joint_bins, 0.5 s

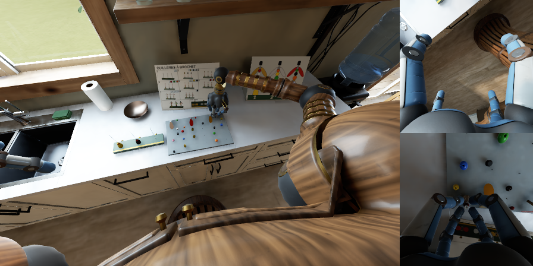R joints 58 75 -98 103 74 -86 0, 658 -316 51, 0 0 -100, 69 72 0, 23, tips 0 -22 179, 21 0 179, 0 21 179, -21 0 179. L joints 100 101 -38 144 -40 107 -24, 265 359 485, 0 0 -100, 15 -99 0, 195, tips 0 110 179, 110 0 179, 0 -110 179, -110 0 179. Torso joints 428. Base. Camera 101 -21 749, 52 -17 -84, -30 -95 0

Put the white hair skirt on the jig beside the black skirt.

128 128 128 128 128 128 128 0 128 137 128 121 128 128 128 121 128 135 128 128 128 128 128 128 128 128 128 255 128 128 128 128 128 128 128 128 128 128 128 128 128 128 128 128
